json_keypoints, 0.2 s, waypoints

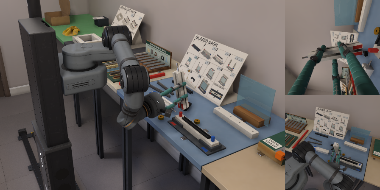R 457 -187 178, 98 15 15, 20 -61 -76, 51. Base. Camera -295 -1159 769, 44 77 -45, 87 -49 1
{"arm": {"points": [339.3, -204.4, 160.2, 449.4, -165.1, 205.0, 464.0, -208.8, 150.3]}, "base": [0.0, 0.0, 0.000]}

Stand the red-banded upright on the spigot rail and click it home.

{"arm": {"points": [338.2, -199.4, 163.7, 456.4, -179.4, 195.1, 459.6, -212.2, 142.2]}, "base": [0.0, -0.2, 0.000]}
